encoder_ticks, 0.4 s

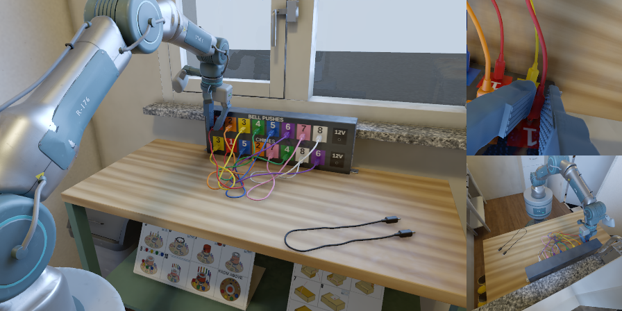R joints -20 50 59 9 63 -1, 716 283 114, 9 18 -98, -30 94 14, 11. Torso joints 67. Base. Camera -7 -451 460, 68 61 -40, 65 -76 -3
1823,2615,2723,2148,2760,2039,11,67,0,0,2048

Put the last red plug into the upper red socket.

1824,2644,2668,2146,2784,2042,0,67,0,0,2048
